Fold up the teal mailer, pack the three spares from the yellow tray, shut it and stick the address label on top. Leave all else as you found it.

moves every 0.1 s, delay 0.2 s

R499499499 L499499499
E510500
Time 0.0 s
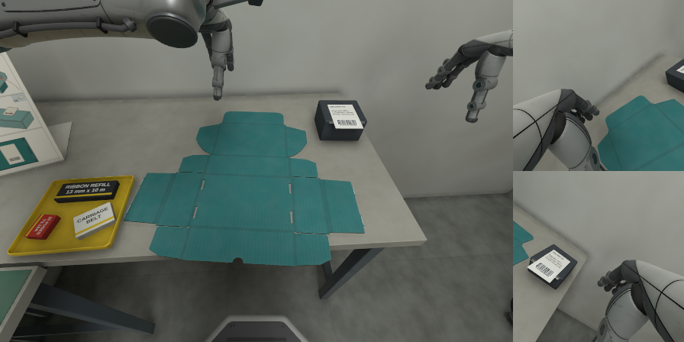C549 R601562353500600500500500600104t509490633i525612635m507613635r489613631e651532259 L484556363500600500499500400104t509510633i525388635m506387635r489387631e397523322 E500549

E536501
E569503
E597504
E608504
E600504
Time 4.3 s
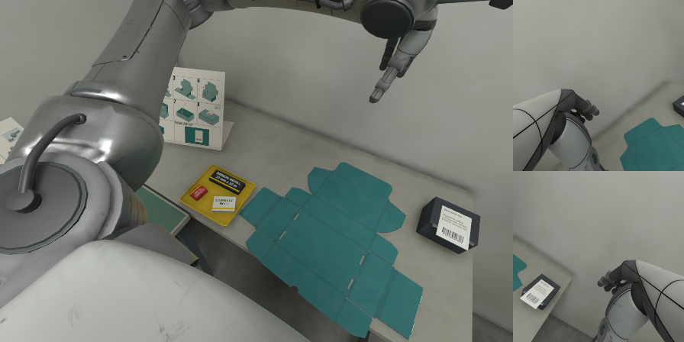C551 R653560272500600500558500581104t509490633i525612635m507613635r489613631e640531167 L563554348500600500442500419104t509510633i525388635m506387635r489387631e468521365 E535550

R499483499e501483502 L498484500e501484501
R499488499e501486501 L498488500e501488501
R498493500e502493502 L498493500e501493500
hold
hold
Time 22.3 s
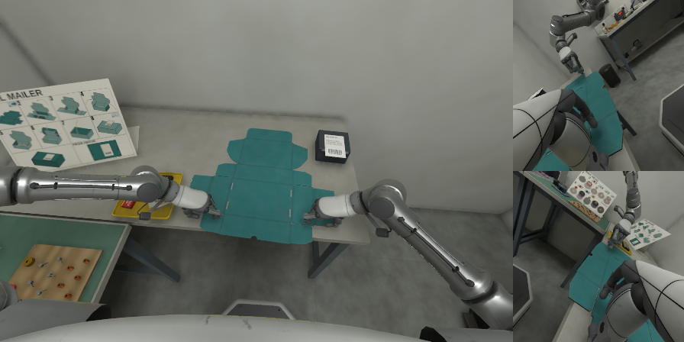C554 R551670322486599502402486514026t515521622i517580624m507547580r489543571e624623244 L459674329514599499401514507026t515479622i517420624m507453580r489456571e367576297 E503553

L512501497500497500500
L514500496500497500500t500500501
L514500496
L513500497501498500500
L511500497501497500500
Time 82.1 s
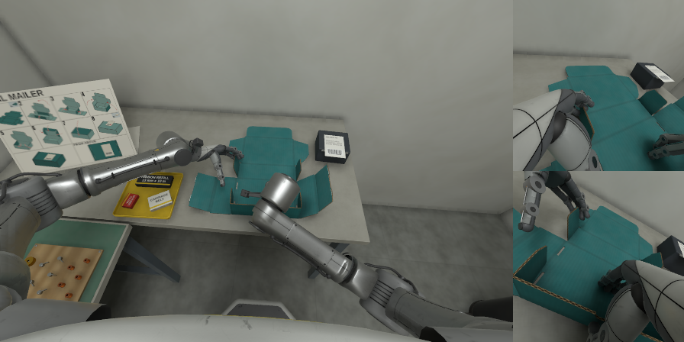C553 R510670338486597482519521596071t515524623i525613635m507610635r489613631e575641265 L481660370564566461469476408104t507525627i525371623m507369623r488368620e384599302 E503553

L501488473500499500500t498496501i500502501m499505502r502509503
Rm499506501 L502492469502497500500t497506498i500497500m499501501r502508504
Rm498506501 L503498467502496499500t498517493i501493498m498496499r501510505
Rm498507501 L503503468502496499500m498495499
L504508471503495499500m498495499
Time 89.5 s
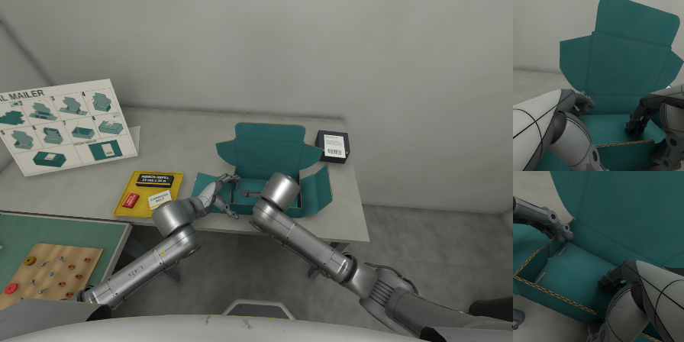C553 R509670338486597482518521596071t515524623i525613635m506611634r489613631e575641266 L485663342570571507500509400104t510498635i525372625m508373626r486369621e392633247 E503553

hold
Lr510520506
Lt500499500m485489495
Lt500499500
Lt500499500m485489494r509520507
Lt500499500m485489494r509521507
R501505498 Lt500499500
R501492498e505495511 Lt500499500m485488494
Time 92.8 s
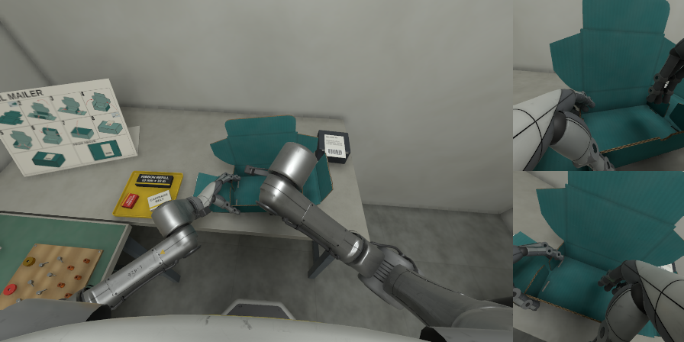C553 R513644334485596477518526595104t509493633i525613635m507613635r489613631e576636277 L485663341570571506500509400101t512488637i525372625m507370625r486369621e392633246 E503553

R505497499502495500500t501508501i500493501m500495500r500495500
R512495500505489500500t502510501i500490501m500492500r500492500
R519493500507484501500t502510500i500490500m500490500r500490500
R523491500509480501500t502510500i500490500m500489500r500490500
R525490500510478501500t502511500i500490500m500489500r500489500
R526489501510478501500t502511500i500489500m500489500r500489500
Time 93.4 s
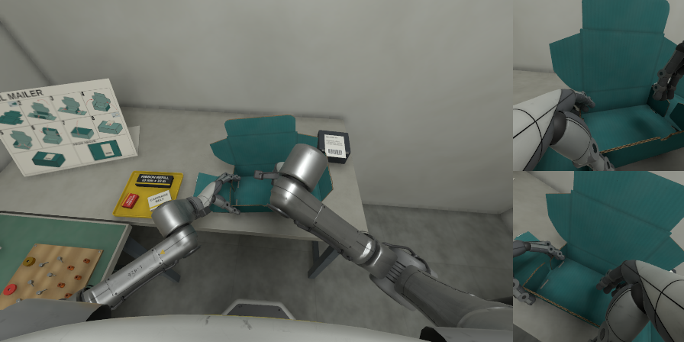C553 R517642334488597481503519598086t510501634i525602636m507605635r489605631e584634276 L485663341570571506500509400101t512488637i525372625m507370625r486369621e392633246 E503553

R526489501510477501500t502511500i500490500m500489500r500489500
R526490500510477501500t502511500i500490500m500489500r500489500
R527490500510477501500t501509500i500490500m500489500r500489500
R527490500510477501500t501507500i500495500m500490500r500490500
R528491502509477501500t500502500i500495499m500495500r500495500
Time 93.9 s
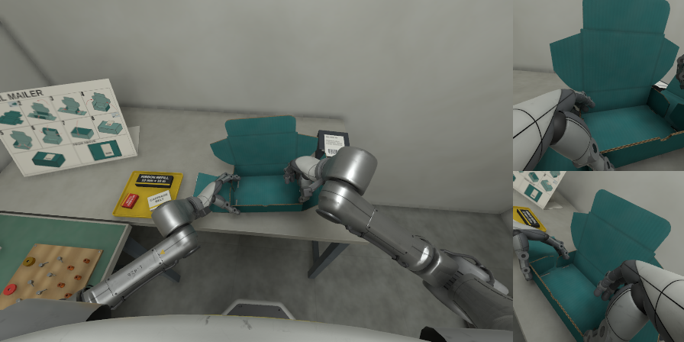C553 R531637335492600496461501592052t513518634i524585636m507587635r489587631e609626269 L485663341570571506500509400101t512488637i525372625m507370625r486369621e392633246 E503553

R529493503508477502500t500502500i500497500m500497500r500497500
R533496506507476504500t500502500i500496500
R537499510505476505500t500499500i501500500
R540502513503476506500t500501500i500499500
R542503515502476506500
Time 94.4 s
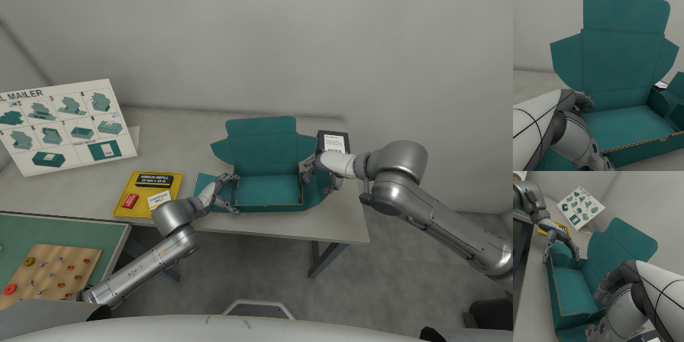C553 R546633337488599508425485564037t514524634i524577636m507578635r489578631e634607260 L485663341570571506500509400101t512488637i525372625m507370625r486369621e392633246 E503553

R543502515502476506500t500501500
R541502515502476506500
R537508513502479507500
R532517510501483508500
R522523505501489507500
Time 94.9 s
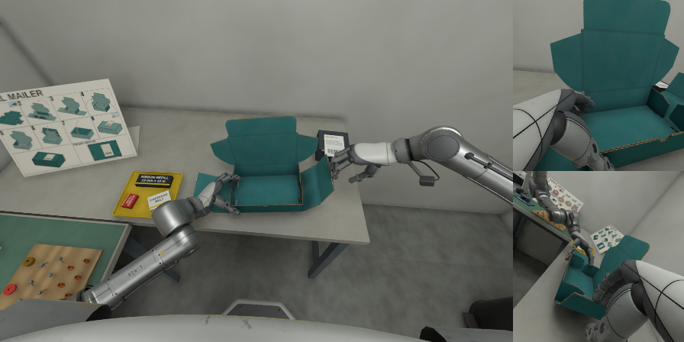C553 R568634345474597506406474523036t514525634i525576636m507577635r489578631e645586262 L485663341570571506500509400101t512488637i525372625m507370625r486369621e391633246 E503553

R511525501500495505500
R504518498499499503500i500501500
hold
hold
hold
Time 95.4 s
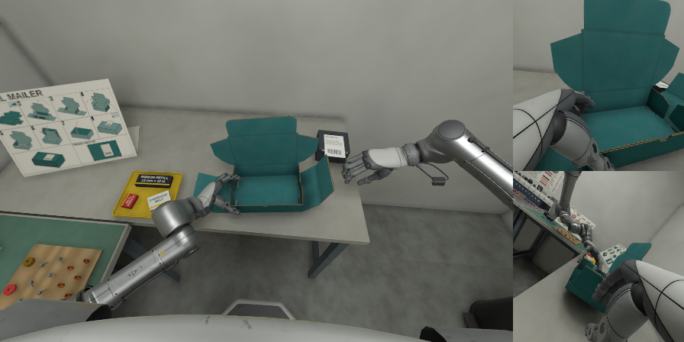C553 R578645347462593503408462506036t514525634i525576636m507577635r489578631e640594265 L485663341570571507500509400101t512488637i525372625m507370625r486370621e391633246 E503553

hold
hold
hold
R498499500
hold
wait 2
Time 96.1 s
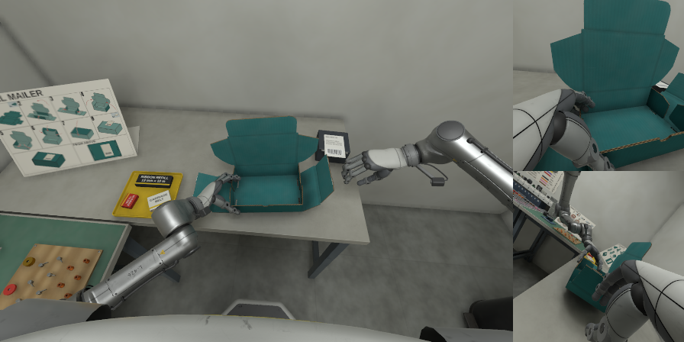C553 R578645348462593503408462507036t514525634i525577636m507577635r489578631e640594265 L485663341570571506500509400101t512488637i525372625m507370625r486370621e391633246 E503553

L502503498
L503503498
L504503498
L504503499
L504503499
L504503499
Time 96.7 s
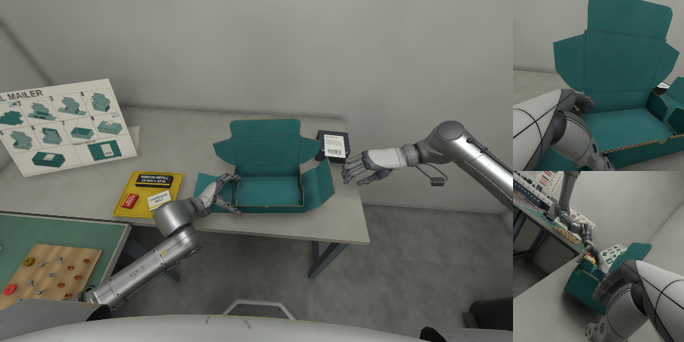C553 R578645348462593502408462507036t514525634i525577636m507577635r489578631e640594265 L486663341570571507500509400100t512488637i525372625m507370625r485370621e392634246 E503553

hold
hold
hold
L502503499
L503503499
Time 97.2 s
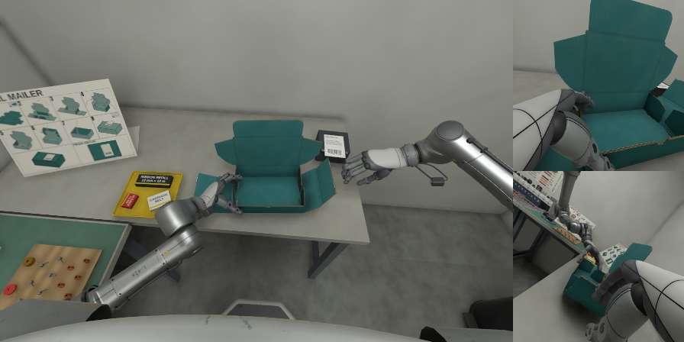C553 R578645348462593502408462507036t514525634i525577636m507577635r489578631e640594265 L487663341570571507500509400100t512488637i525372625m507371626r485370621e393634246 E503553

L503503499
L503503500
hold
L501503499
hold
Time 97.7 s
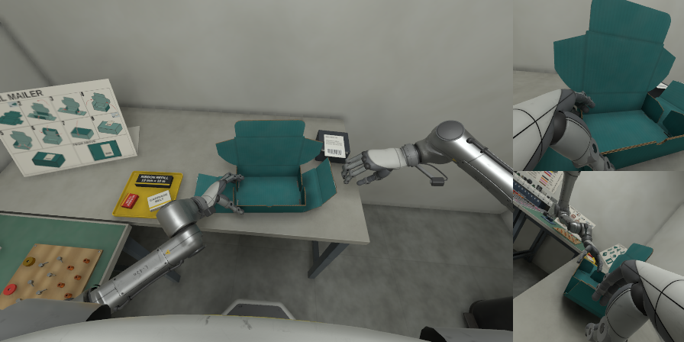C553 R578645348462593502408462507036t514525634i525577636m507577635r489578631e640594265 L488663341570571507500509400100t512488637i525372625m507372626r485372622e394635247 E503553

hold
Lt497520496
Lt497518497
Lt498513498
Lt501498501m486494497r509520505
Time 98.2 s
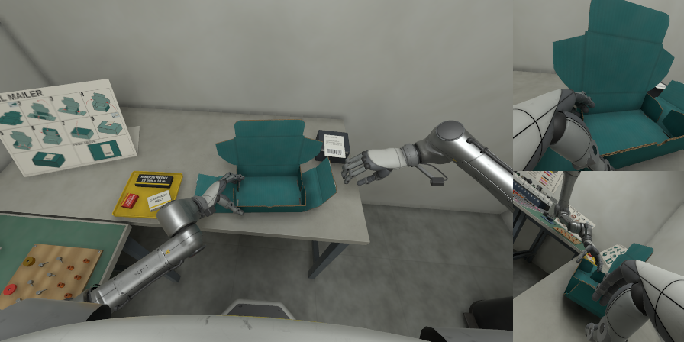C553 R578645348462593502408462507036t514525634i525577636m507577635r489578631e640594265 L488663341570571506500509400104t511497636i525372625m507372626r485373622e394635247 E503553

Lt502496501m486496497r509522506
Lt503499500m486497497r509523506
Lt503501500m486498498
hold
hold
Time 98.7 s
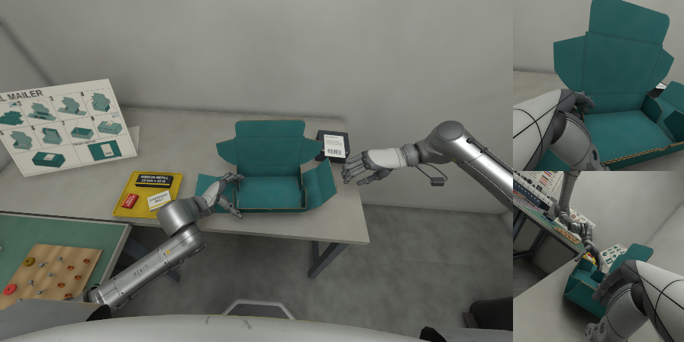C553 R578645348462593502408462507036t514525634i525577636m507577635r489578631e640594265 L488662341570571506500509400104t510503635i525372625m507373626r485376624e394635247 E503553

Lt499507498
Lt500500499
Lt501497500
Lt501494500
Lt501498500
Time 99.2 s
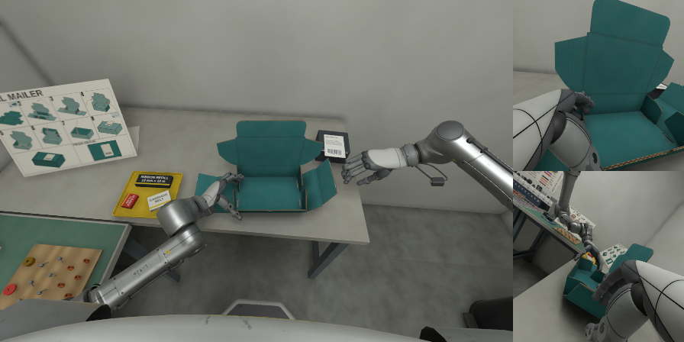C553 R578645348462593502408462507036t514525634i525577636m507577635r489578631e640594265 L488662341570571507500509400104t509507633i525372625m507373626r485377624e394635247 E503553

Lt500500499
Lr509518504
Lt501500499
hold
hold
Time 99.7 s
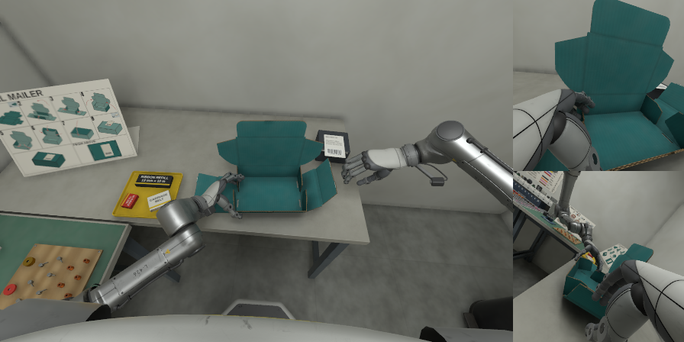C553 R578645348462593502408462507036t514525634i525577636m507577635r489578631e640594265 L488662341570571506500509400104t510505632i525372625m507373626r485377624e394635247 E503553

hold
hold
R500499503500499500500
R501499507500498500500
R501499508500498500500
R502499508
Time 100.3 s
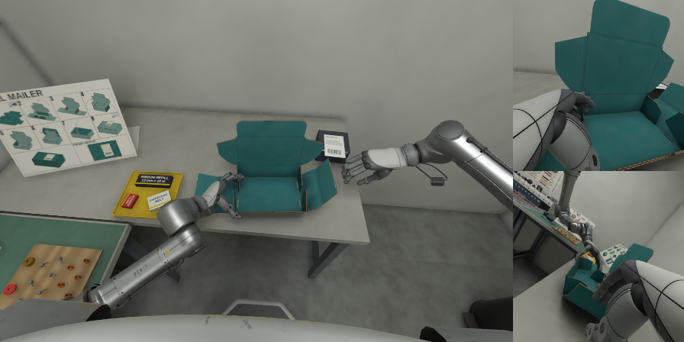C553 R578645348462593502408462506036t514525634i525577636m507577635r489578631e640594266 L488662341570571506500509400104t510505632i525372625m507373626r485378624e394635247 E503553

R502499508500498499500
R502499508
R502499508501498500500
R501499507501498500500
R502498508500498500500
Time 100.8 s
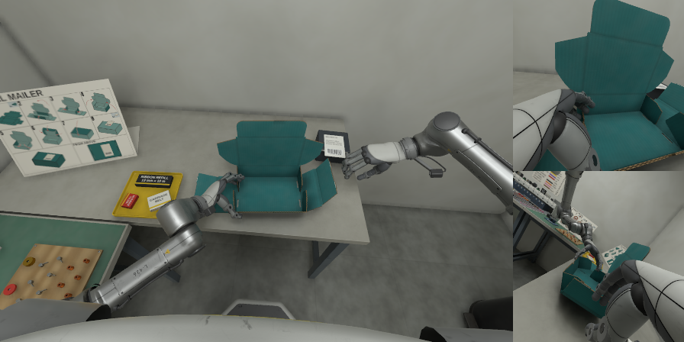C553 R580645353463593501407463503036t514525634i525577636m507577635r489578631e637594272 L488662341570571506500509400104t510505632i525372625m507373626r485378624e394635247 E503553

R502499507
R500500504
hold
hold
hold
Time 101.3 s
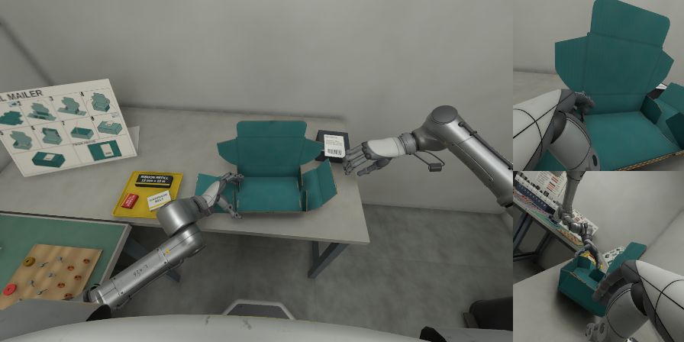C553 R581645357462593500407462500036t514525634i525577636m507577635r489578631e635594276 L488662341570571506500509400104t510505632i525372625m507373626r486378624e394635247 E503553

L500504501t498514496i500504503m499502502r503498501
L499503502i500508505m499506505r503502503
L498503504i500510507m498509507r503504505
L498502505i500511507m497512507r502508506
L498502504t500493502i500502500m496501499r501502502
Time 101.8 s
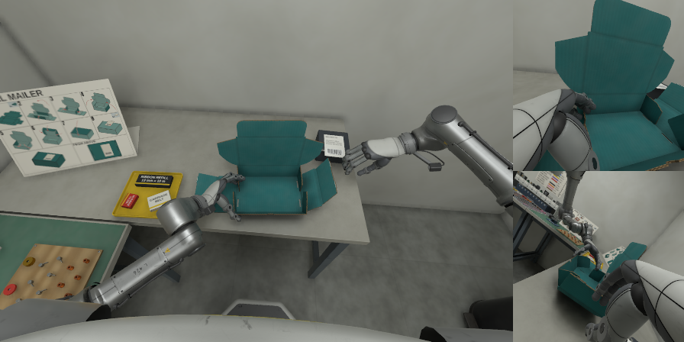C553 R581645357462593500407462500036t514525634i525577636m507577635r489578631e635594276 L488662342570571506500508400104t508517628i525377629m510376629r487379626e394634248 E503553

L498502504t500478505i499507500m496503498
L498502504t500464506i499513501m496506499
L498501504t500465503i499515502
L498501503t499472501i499513503m496510502r501503501
Lt498484503i500509504m498509504r501506502
